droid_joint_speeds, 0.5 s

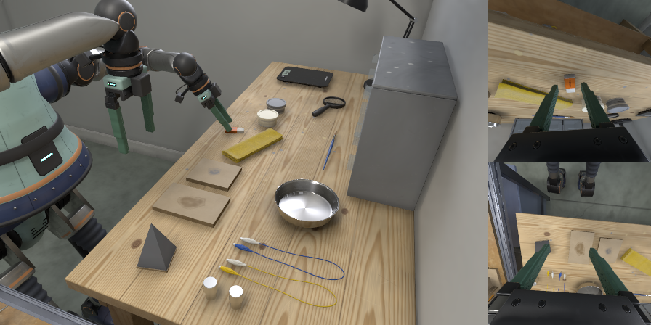R joints 123 6 -94 76 -58 98 -110, 410 13 1089, 0 0 -100, 0 100 0, 80. L joints 0 77 6 124 56 -82 53, 431 432 912, 50 20 -84, -37 93 0, 46. Torso joints 283. Camera 831 -493 1461, -28 77 -57, 93 36 2

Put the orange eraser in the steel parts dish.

[0.00, 0.00, 0.00, 0.00, 0.00, 0.00, 0.00, 0.00, 0.03, 0.01, -0.10, -0.03, -0.02, 0.05, 0.01, 0.58, 0.000]
